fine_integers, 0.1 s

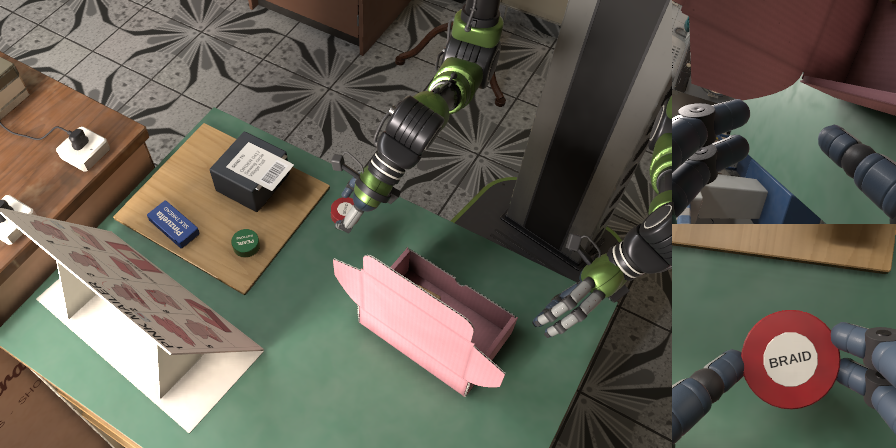R 547 -171 911, 16 -42 -89, -92 -40 2, 49, tips 0 -30 145, 12 35 147, -12 36 146. L 513 233 950, 90 -24 -37, -44 -32 -84, 40, tips 0 29 145, 12 -28 147, -12 -28 147. Base. Camera 1075 354 1989, -38 -40 -83, -68 73 -4
54746,-17061,91053,23597,-15398,5479,4857,0,-3006,14463,1152,3501,14698,-1151,3620,14619,51294,23304,94989,-17361,14634,-13965,3992,0,2910,14521,1152,-2804,14667,-1151,-2780,14652,0,0,0

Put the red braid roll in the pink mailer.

55451,-12036,91291,25349,-12859,5818,3414,0,-1863,14216,1152,1732,14384,-1151,3179,14550,51302,23296,94984,-17342,14639,-13958,4000,0,2915,14588,1151,-2751,14674,-1151,-2709,14673,-20,-12,-3
